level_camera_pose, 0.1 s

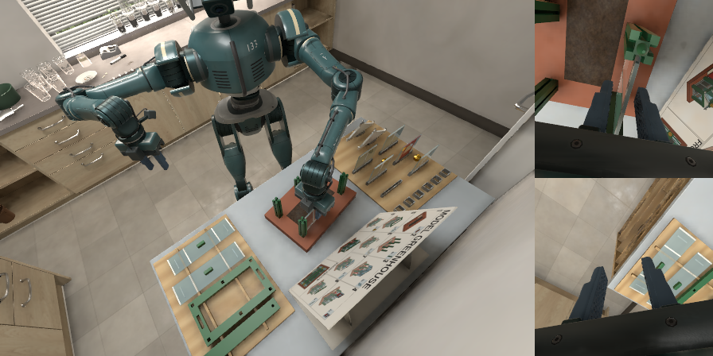R -417 548 471, 1 100 0, 100 -1 -9, 40. L 54 723 368, 0 100 0, 72 0 -69, 26. Base. Camera 1641, -11 81 58, 99 13 0
R396637368501600500600499491040 L513681342500600500572500431026 B500500500

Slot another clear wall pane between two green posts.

L514672342500600500572500431026
